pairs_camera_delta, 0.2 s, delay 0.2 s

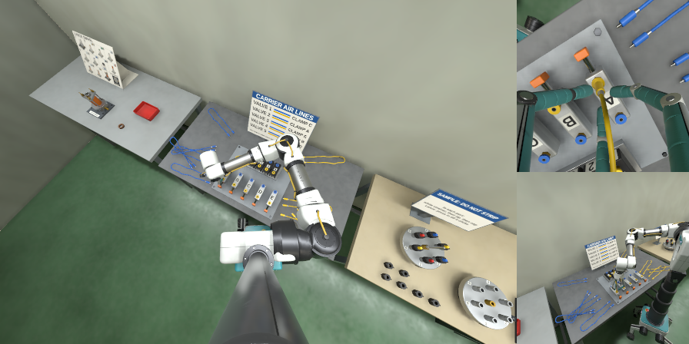R -229 23 1107, 0 27 96, -4 -96 27, 25, tips 0 -22 200, 15 9 200, -16 9 201. Base. Head -2 69. Camera 1143, 0 -36 -93

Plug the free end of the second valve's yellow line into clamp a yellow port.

position x=+0 y=+0 z=+0 grip=-22 thumb thumb_x=+0 thumb_y=+10 thumb_z=-1 index index_x=-9 index_y=-5 index_z=-1 middle middle_x=+10 middle_y=-5 middle_z=-2 | base forward=+0 left=+0 turn_left=+0.0
